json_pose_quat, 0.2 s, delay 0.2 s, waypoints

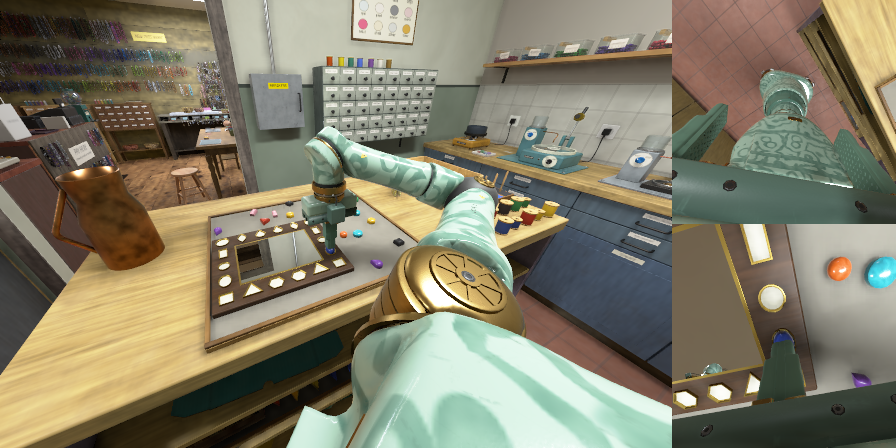R 267 -475 1111, 0 0 -100, -67 -74 0, 0. L 336 90 1392, 0 0 -100, 0 -100 0, 110. Base. Head -68 32. Camera 89 -83 1427, 33 -79 -52, -92 -38 0
{"right": {"position": [0.267, -0.475, 1.111], "rotation": [0.000, 0.932, -0.362, 0.000], "gripper": 0.000}, "left": {"position": [0.336, 0.090, 1.392], "rotation": [0.001, 1.000, 0.001, -0.001], "gripper": 0.110}, "base": [0.000, 0.000, 0.000], "head": [-1.179, 0.550]}

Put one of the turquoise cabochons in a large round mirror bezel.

{"right": {"position": [0.255, -0.511, 1.128], "rotation": [0.001, 0.950, -0.311, -0.001], "gripper": 0.040}, "left": {"position": [0.337, 0.090, 1.392]}, "head": [-1.177, 0.550]}
